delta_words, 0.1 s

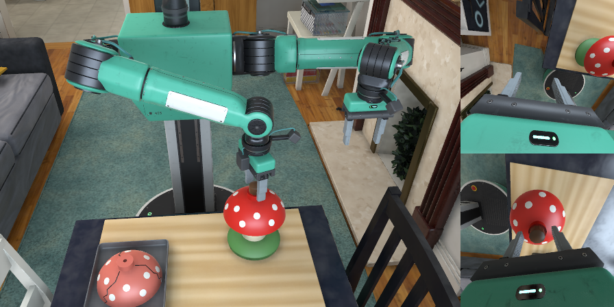R 54 701 772, 0 100 0, 37 0 -93, 61. L 321 606 844, 0 100 -1, -100 0 -7, 66. Base. Camera 908, -1 61 79, 100 1 0

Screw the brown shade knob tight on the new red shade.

R up 2 tipaway 0 L right 0 tipaway 0 B500500500
